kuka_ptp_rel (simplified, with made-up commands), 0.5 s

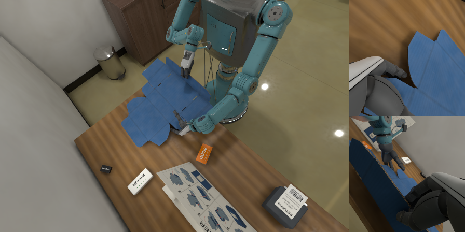R joints 40 11 -61 129 0 -102 49, 403 12 156, 16 5 -99, 94 29 17, 0, tips 16 41 123, 22 57 125, 5 51 124. L joints 49 12 -10 50 60 -73 67, 627 131 68, 0 -98 -21, -49 -19 85, 96, tips 15 12 123, 22 -106 124, 4 -106 126. Torso joints 302. Base. Camera 821 547 960, -21 -43 -88, -74 66 -14

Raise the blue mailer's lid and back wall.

R: PTP_REL {A1 -3.33, A2 3.00, A3 -0.02, A4 -3.40, A5 1.85, A6 6.69, A7 -1.09}
R: GRIP(0.1)
R: SET_index({index_x 0.3, index_y -1.4, index_z -0.6})
L: PTP_REL {A1 0.26, A2 -4.28, A3 -2.03, A4 0.25, A5 -3.09, A6 2.79, A7 3.56}
